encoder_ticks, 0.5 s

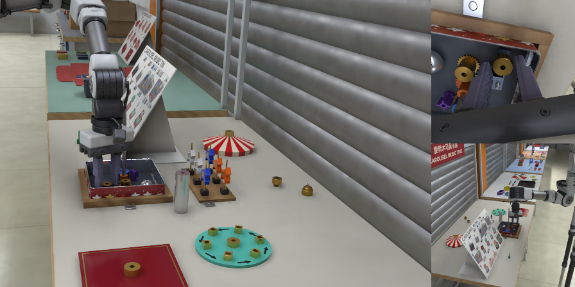R joints -38 103 116 125 94 61 160, 598 -116 45, 0 0 -100, -91 -42 0, 29. Torso joints 678. Base. Camera 496 -1215 509, 29 90 -31, 96 -28 7
1616,3223,3373,3475,3118,2743,3865,29,678,0,0,2048

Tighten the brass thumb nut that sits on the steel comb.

1609,3224,3356,3479,3110,2755,3508,29,678,0,0,2048
